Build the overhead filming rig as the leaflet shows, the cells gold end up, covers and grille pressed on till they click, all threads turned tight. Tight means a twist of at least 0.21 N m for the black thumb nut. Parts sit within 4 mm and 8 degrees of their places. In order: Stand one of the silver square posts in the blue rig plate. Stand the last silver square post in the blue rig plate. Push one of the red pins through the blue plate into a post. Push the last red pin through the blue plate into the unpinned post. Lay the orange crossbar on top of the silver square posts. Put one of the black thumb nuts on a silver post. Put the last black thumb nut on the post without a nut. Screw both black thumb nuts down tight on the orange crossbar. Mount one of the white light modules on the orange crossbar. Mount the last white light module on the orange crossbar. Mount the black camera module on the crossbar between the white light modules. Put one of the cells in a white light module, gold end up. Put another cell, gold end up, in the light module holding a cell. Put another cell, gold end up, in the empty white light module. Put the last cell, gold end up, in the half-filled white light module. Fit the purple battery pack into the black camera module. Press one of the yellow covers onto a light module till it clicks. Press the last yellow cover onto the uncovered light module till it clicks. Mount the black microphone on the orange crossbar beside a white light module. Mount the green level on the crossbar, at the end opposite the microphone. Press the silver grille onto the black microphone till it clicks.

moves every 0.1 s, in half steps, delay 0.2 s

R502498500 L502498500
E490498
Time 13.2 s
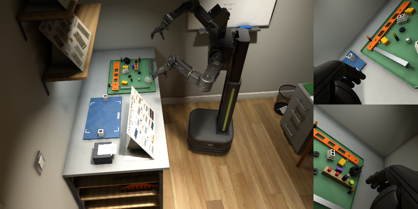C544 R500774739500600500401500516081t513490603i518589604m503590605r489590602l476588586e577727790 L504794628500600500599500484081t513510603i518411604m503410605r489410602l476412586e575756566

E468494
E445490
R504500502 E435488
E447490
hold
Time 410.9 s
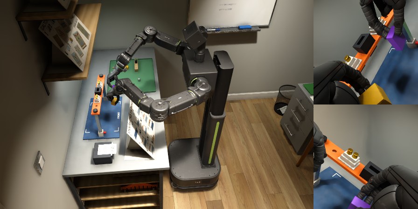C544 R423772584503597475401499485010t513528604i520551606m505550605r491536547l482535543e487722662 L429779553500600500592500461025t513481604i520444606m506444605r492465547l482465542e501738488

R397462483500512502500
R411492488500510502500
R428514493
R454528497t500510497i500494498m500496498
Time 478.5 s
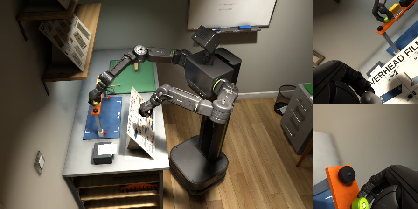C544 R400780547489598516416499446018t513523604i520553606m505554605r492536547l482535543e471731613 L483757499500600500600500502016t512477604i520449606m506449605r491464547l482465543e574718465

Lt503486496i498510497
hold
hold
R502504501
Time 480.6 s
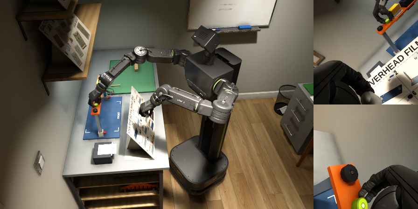C544 R400781547490598516416500446028t512518605i520558606m505559606r492536548l482535543e471732612 L483757499500600500600500502016t513477604i519448606m506449605r491464547l482465543e574718465

R530442509r500500503l500500502
R546434521m500500499r500500502l500500501e508456540
R561434535l500500502e512450561
R569438545
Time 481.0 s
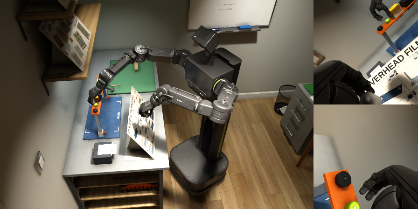C544 R401774547490598516416500446034t512516605i520563606m505562606r492534554l482533548e472728613 L483757499500600500600500502016t512477604i520448606m505449606r491464547l482465543e574718465

R567448544r500499501
R560456540
R547464531
R536472522
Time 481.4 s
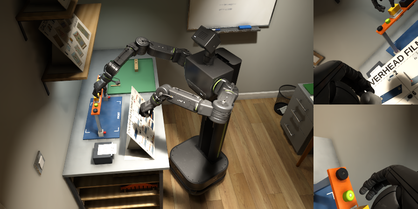C544 R411764553489598516416499446034t512516605i520563606m505562605r492534555l482533550e473721624 L483757499500600500600500502016t512477604i520448606m505449606r491464547l482465543e574718465

R524482515
R514490508
hold
hold
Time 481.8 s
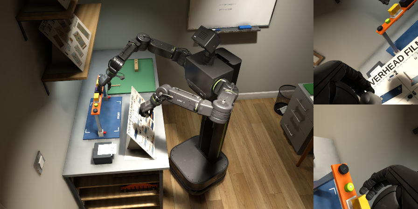C544 R417760557490598516416500446034t512516605i520563606m505562605r492533556l482533550e475718631 L483757499500600500600500502016t512477604i520448606m505449606r491464547l482465543e574718465

hold
B500498498
B499491492
B497481484
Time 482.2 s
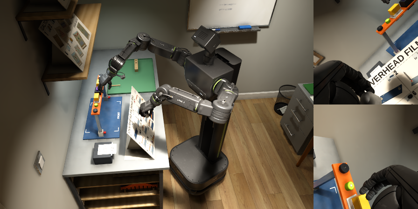C544 R417759557490598516416500446034t512516605i520563606m505562605r492533556l482533550e475718631 L483757499500600500600500502016t512477604i520448606m505449606r491464547l482465543e574718465

B496470475
B494461467
B493452460
B491446454
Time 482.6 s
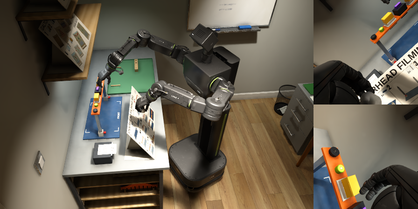C544 R413759574491598517413500451034t512516605i520563606m505562605r492533556l482533550e474718643 L475757512500600501600500496016t512477604i520448606m505449606r491464547l482465543e566718473

B490441449
B489437446
B489435444
B489435444
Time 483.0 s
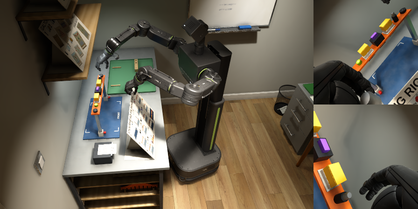C544 R404759621493598518407501464034t512516605i520563606m505562605r492533556l482533550e475718677 L457757551500600500599500483016t512477604i520448606m505449606r491464547l482465543e543718497

B489437446
B490440449
B491446453
B492452459
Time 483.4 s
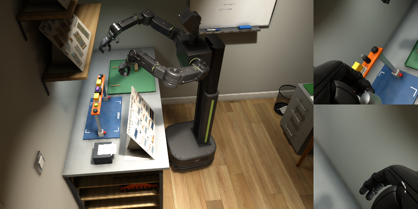C544 R403760676496598518402500479034t512516605i520563606m505562605r492533556l482533550e481718720 L444757599500600500595500467016t512477604i520448606m505449606r491464547l482465543e520718531

B494460466
B496469473
B497479482
B498489491
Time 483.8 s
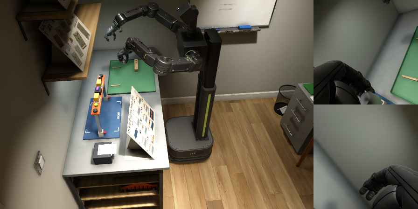C544 R407759715498598519401500490034t512516605i520563606m505562605r492533556l482533550e491718751 L439757633500600500590500457016t512477604i520448606m505449606r491464547l482465543e507718559

hold
hold
hold
hold
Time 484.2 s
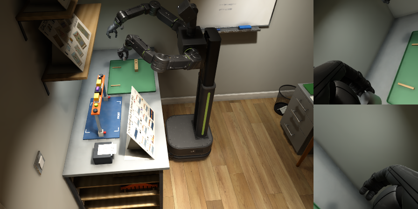C544 R409759722499598519400500492034t512516605i520563606m505562605r492533556l482533550e494718760 L439757640500600500589500455016t512477604i520448606m505449606r491464547l482465543e504719567

hold
hold
hold
hold
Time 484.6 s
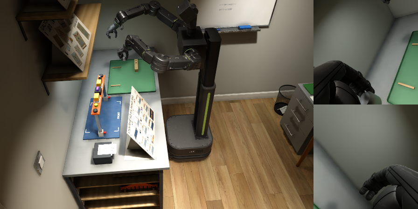C544 R409759722499598519400500492034t512516605i520563606m505562605r492533556l482533550e494718760 L439757640500600500589500455016t512477604i520448606m505449606r491464547l482465543e503718567

hold
hold
hold
L492500475500494500500
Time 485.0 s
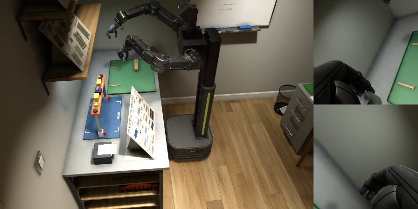C544 R409759722499598519400500492034t512516605i520563606m505562605r492533556l482533550e494718760 L439757640500600500589500455016t512477604i520448606m505449606r491464547l482465543e503718567

L479502451500488498500m500505498
L453500425502480496500
L429498413502478496500
L407498412502478496500
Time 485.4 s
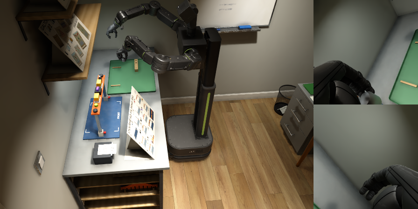C544 R409759722499598519400500492034t512516605i520563606m505562605r492533556l482533550e494718760 L437757636500600500591500458016t512477604i520449606m505449606r491464547l482465543e504719566

L393500415500480498500e470514528
L385504422500480498500e461514544
L382510430498482500500
L385520443500484500500
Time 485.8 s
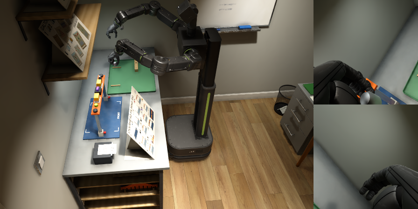C544 R409759722499598519400500492034t512516605i520563606m505562605r492533556l482533550e494718760 L422757622503600502595498469016t512477604i520449606m505449606r491464547l482465543e502722567

L393532455500488500500
L412540468500490500500
L431546480
L459544489
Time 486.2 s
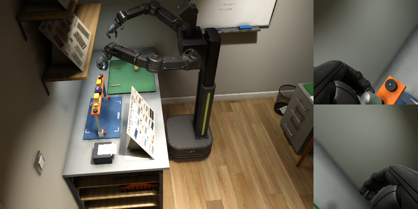C544 R409759722499598519400500492034t512516605i520563606m505562605r492533556l482533550e494718760 L404760613505600503597496476016t512477604i520449606m505449606r491464547l482465543e495725576

L480540497
L494528498
hold
hold
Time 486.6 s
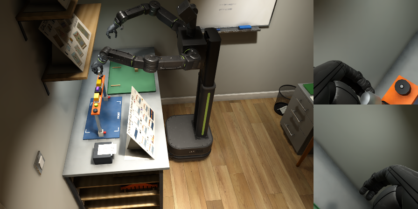C544 R409759722499598519400500492034t512516605i520563606m505562605r492533556l482533550e494718760 L396767611505600503598496478016t512477604i520449606m505449606r491464547l482465543e489731584

L504500500
hold
hold
L504498500498500504500
L504502498497500508500
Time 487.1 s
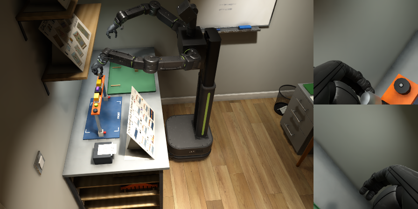C544 R409759722499598519400500492034t512516605i520563606m505562605r492533556l482533550e494718760 L396769611504600503598496479016t512477604i520449606m505449606r491464547l482465543e489732584

L504504498495500510500
L504504498
L504504498
L504504500
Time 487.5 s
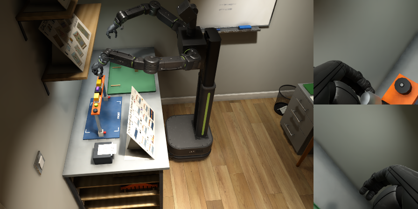C544 R409759722499598519400500492034t512516605i520563606m505562605r492533556l482533550e494718760 L396769611501600501598499479016t512477604i520449606m505449606r491464547l482465543e490732583

L504506500
L504506500
L504508500
L504510500
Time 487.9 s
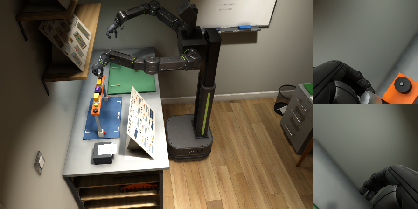C544 R409759722499598519400500492034t512516605i520563606m505562605r492533556l482533550e494718760 L396770611500600500598500479016t512477604i520449606m505449606r491464547l482465543e490732582

L504514500
L504514500e500502504
L504514500
L504512500
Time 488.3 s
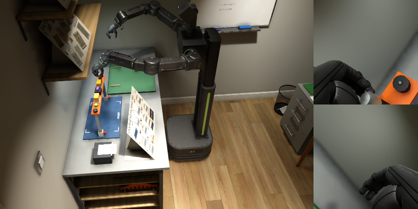C544 R409759722499598519400500492034t512516605i520563606m505562605r492533556l482533550e494718760 L396772611500600500598500479016t512477604i520449606m505449606r491464547l482465543e490733581

hold
L504504498
hold
hold
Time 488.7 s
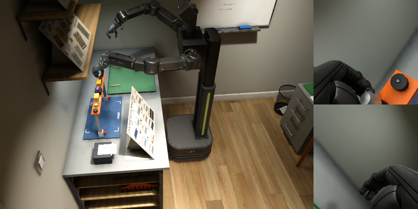C544 R409759722499598519400500492034t512516605i520563606m505562605r492533556l482533550e494718760 L396774611500600500598500479016t512477604i520449606m505449606r491464547l482465543e490733581

L504504500
L502506500t502480493i498512496m500508496
L504510500t502479493i498513496
L502512498t503479492
L504516500i497513495
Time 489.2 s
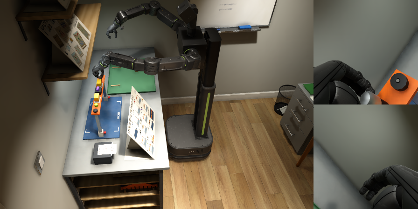C544 R409759722499598519400500492034t512516605i520563606m505562605r492533556l482533550e494718760 L396774611500600500598500479015t512477604i520449606m505450605r491464547l482465543e490733581

L502518500
hold
hold
L502510498
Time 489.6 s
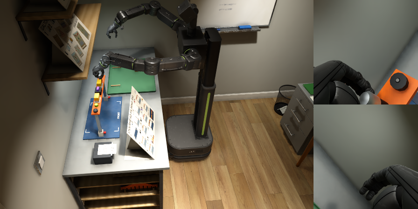C544 R409759722499598519400500492034t512516605i520563606m505562605r492533556l482533550e494718760 L396775611499600500598501479015t511477604i519449605m506450605r491464547l482465543e490733581

L502504498
L502500498
L502496498
hold
hold
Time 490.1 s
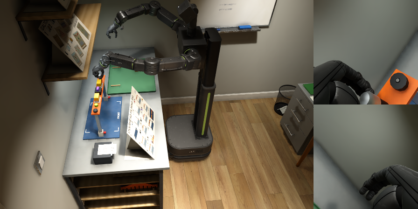C544 R409759722499598519400500492034t512516605i520563606m505562605r492533556l482533550e494718760 L396775611500600500598501479015t511477604i519449605m506450605r491464547l482465543e490733581

hold
Lt502489497i499506498m500504498
L504498500500502500500t499500500i500501500m500501500
Lt500501500i500499500m500499500
L504498500500500500500t500501500i500499500m500498500
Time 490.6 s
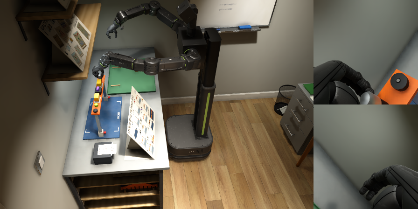C544 R409759722499598519400500492034t512516605i520563606m505562605r492533556l482533550e494718760 L396774611500600500598500479016t512478604i519449605m506450605r491464547l482465543e490733581

Lt500501500i500498500m500497500
L504494500t500502500i500497500m500497500
L504480500t501507500i500490499m500491500r500502502l500501503
L504464500t501505500m500491500r501503503
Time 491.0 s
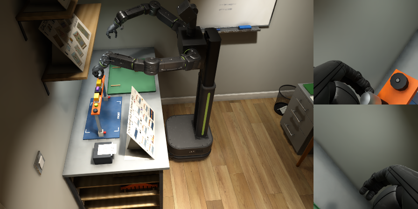C544 R409759722499598519400500492034t512516605i520563606m505562605r492533556l482533550e494718760 L396774611500600500598500478020t511480604i519447606m506447605r491464547l482465543e490733581

L504450500t501502500i501494500r500501505l501501505
L506440500500498502500r500500504
L514428505500490502500t500505500i500494500m500493500r500501503l500500502
L527426510500480504500t500511500i500488500m500488500r500501502l500500501
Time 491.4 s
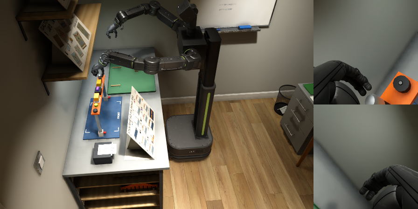C544 R409759722499598519400500492034t512516605i520563606m505562605r492533556l482533550e494718760 L396770611500600500598500478035t512485604i519438605m506438605r492466550l482466546e490732582

L552462525497462508500t500516500i500484500m500484500r500500502l500500501e528448474
L576516537497448512500t500513500i500488500e534452462
L587570544497442512500l500500501
L585606544497444512500r500500501
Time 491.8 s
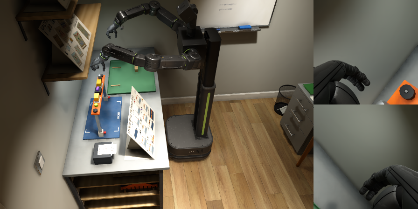C544 R409759722499598519400500492034t512516605i520563606m505562605r492533556l482533550e494718760 L399760613498600500599502488056t512495604i520425606m506426605r492467554l482466549e492725580

L576626541499448510500
L568634538499452510500
L560638536499456508500l501501500e468540534
L556640536497458508500
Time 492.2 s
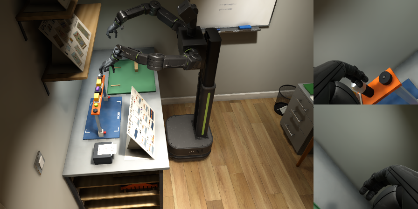C544 R409759722499598519400500492034t512516605i520563606m505562605r492533556l482533550e494718760 L412773619492600496598509518070t512502604i520420605m506420605r492467555l482466549e496722576

L550642533497460508500l500501501
L544644531497460508500e455564569
L534646528499462508500e457568579
L526646528499464508500e463574582
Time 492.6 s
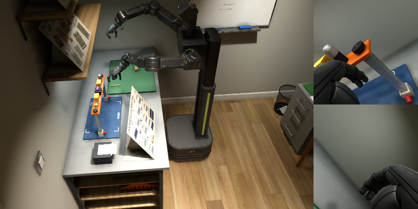C544 R409759722499598519400500492034t512516605i520563606m505562605r492533556l482533550e494718760 L420796625488599493590514541070t512502604i520419605m506420605r492467555l482467550e491729581

L515642523498468506500e469590580
L505634518498472506500e477600577
L491616513498478506500e488600563
L480596507500484504500
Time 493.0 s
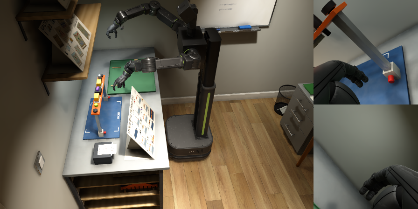C544 R409759722499598519400500492034t512516605i520563606m505562605r492533556l482533550e494718760 L424819629486598489579517558070t512502604i520419605m506420605r492467555l482468550e485741593

L470562502
L466532498
L474510498
hold
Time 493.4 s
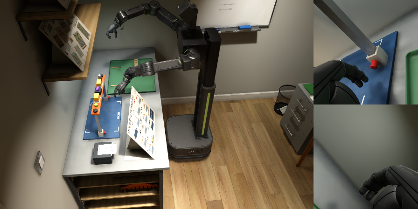C544 R409759722499598519400500492034t512516605i520563606m505562605r492533556l482533550e494718760 L422836631486598487572519566070t512502604i520419605m506420605r492467555l482468550e483755602

hold
hold
hold
hold
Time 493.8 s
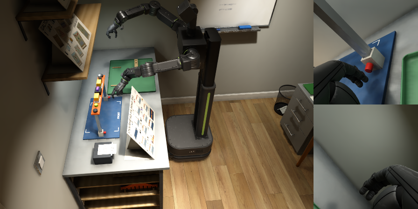C544 R409759722499598519400500492034t512516605i520563606m505562605r492533556l482533550e494718760 L418837631486598487572519566070t512502604i520419605m506420605r492467555l482468550e483757604

hold
hold
L502498496
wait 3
L500498498
L496498498500498500500
L492500499
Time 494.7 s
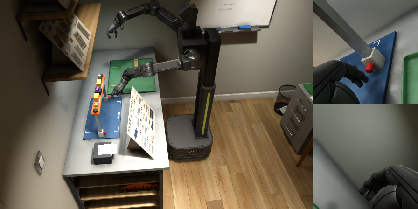C544 R409759722499598519400500492034t512516605i520563606m505562605r492533556l482533550e494718760 L418837631486598487572520566070t512502604i520419605m506420605r492467555l482468550e483757604

L490500499
L488500499
L490498497
L490498497500500502500
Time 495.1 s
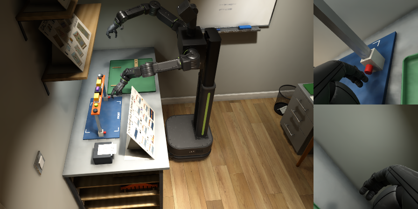C544 R409759722499598519400500492034t512516605i520563606m505562605r492533556l482533550e494718760 L417837631486598487572519567070t512502604i520419605m506420605r492467555l482468550e483758605

L492498497
L494498498
L494498498
L496498498
